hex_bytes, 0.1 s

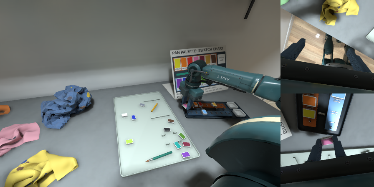R 242 421 476, 0 100 0, 37 0 -93, 29. L -309 196 28, 0 100 0, 87 0 50, 110. Base. Head -30 36. Camera 480, 0 59 81, 100 0 0

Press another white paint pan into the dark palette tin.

9577DD8017FA8068F2D44800800800800800800000800800800800800
